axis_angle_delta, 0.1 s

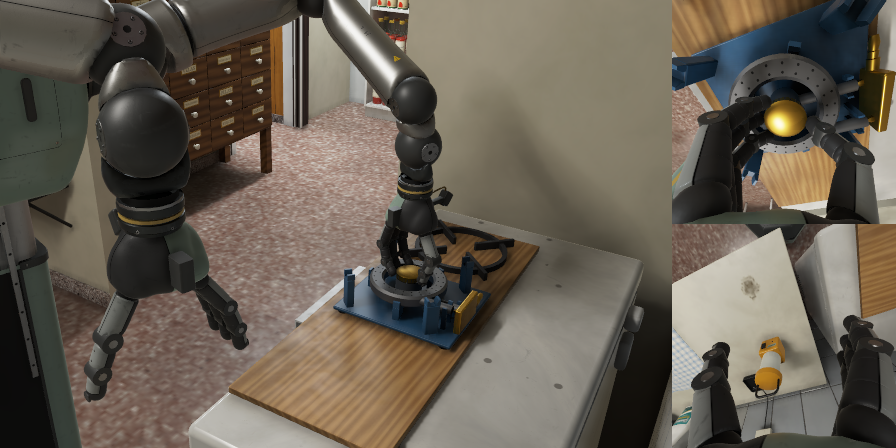R 564 18 1117, 0 0 -100, 0 100 0, 126, tips 0 -75 145, 23 74 147, 0 74 147, -23 74 147. L 400 579 935, 0 1 -100, 100 -8 0, 47, tips 0 35 145, 23 -23 146, 0 -30 147, -23 -18 145. Base. Camera 1086 -236 1542, -66 61 -44, 67 74 2

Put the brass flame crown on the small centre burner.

right position: 0.0 0.0 0.0; rotation: 0.67 -0.74 0.05 0.1
left position: -0.1 0.5 2.8; rotation: 0.33 -0.53 -0.78 0.6; gripper: 4.8; thumb: 0.0 0.1 0.0; index: 0.0 -0.1 0.0; middle: 0.0 0.1 0.0; ring: 0.0 -0.1 0.0
base: 0.0 0.0 0.0
